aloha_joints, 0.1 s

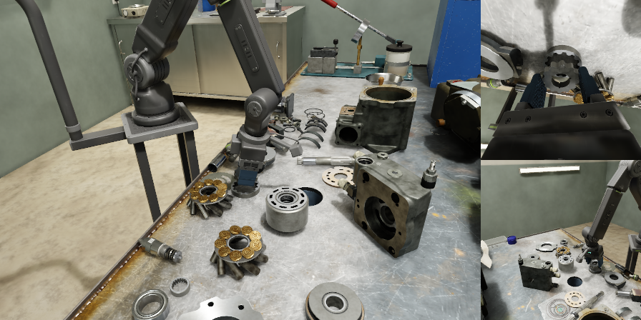R joints -38 35 122 0 38 -30, 275 153 55, -20 -16 -97, 91 -39 -13, 57. Camera 926 -94 490, -82 29 -50, 37 92 -7
[-0.663, 0.612, 2.128, 0.001, 0.660, -0.523, 0.61]

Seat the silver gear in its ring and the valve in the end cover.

[-0.663, 0.615, 2.128, 0.001, 0.656, -0.522, 0.50]
